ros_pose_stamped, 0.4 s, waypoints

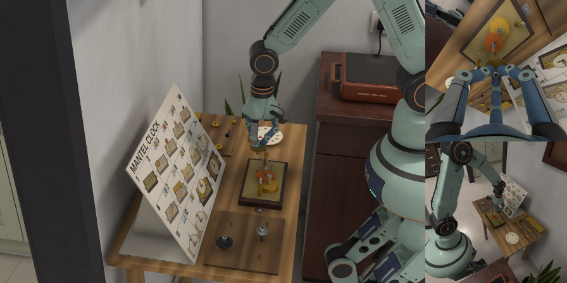R 390 -18 938, 1 1 -100, 100 5 1, 6, tips 0 -12 146, 10 5 146, -9 5 146. Base. Camera 597 1303 1816, -5 -83 -55, -100 6 0
pose: {position: {x: 0.3901, y: -0.0180, z: 0.9375}, orientation: {x: -0.690, y: -0.724, z: -0.006, w: 0.002}}
gripper: {position: 0.0064}
thumb: {thumb_x: 0.0000, thumb_y: -0.0115, thumb_z: 0.1461}
index: {index_x: 0.0097, index_y: 0.0054, index_z: 0.1459}
middle: {middle_x: -0.0095, middle_y: 0.0055, middle_z: 0.1458}
base: {forward: 0.0000, left: 0.0000, turn_left: 0.000}

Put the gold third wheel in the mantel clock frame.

pose: {position: {x: 0.3905, y: -0.0196, z: 0.9183}, orientation: {x: -0.699, y: -0.715, z: -0.002, w: -0.002}}
gripper: {position: 0.0000}
thumb: {thumb_x: 0.0000, thumb_y: -0.0012, thumb_z: 0.1409}
index: {index_x: -0.0024, index_y: -0.0015, index_z: 0.1382}
middle: {middle_x: 0.0023, middle_y: -0.0009, middle_z: 0.1386}
